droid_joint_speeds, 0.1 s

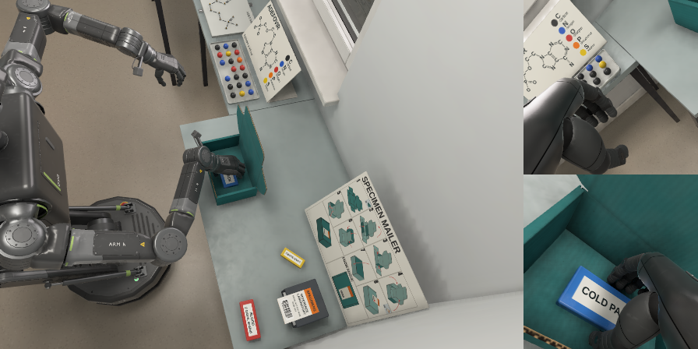R joints 65 13 -82 79 28 -71 71, 564 4 20, 0 1 -100, 100 1 0, 68, tips 15 6 124, 21 89 126, 4 89 125, -13 89 122, -27 88 109. L joints 40 81 -44 118 61 -55 33, 440 363 140, 1 1 -100, -99 14 -1, 40, tips 15 -20 124, 21 -74 125, 4 -75 125, -13 -75 121, -27 -77 109. Torso joints 276. Base. Camera 410 -531 1200, 21 37 -90, 95 -30 10

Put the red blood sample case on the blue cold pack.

[0.02, 0.01, 0.01, 0.02, 0.02, -0.02, -0.02, 0.25, 0.000, 0.000, 0.000, 0.000, 0.000, 0.000, 0.000, 0.000, 0.000, 0.000, 0.000, 0.000, -0.001, 0.011, -0.002, 0.00, 0.00, 0.00, 0.00, 0.00, 0.00, 0.00, 0.59, 0.000, 0.000, 0.000, 0.000, 0.000, 0.000, 0.000, 0.000, 0.000, 0.000, 0.000, 0.000, 0.000, 0.000, 0.000, 0.000, 0.000, 0.000, 0.00]
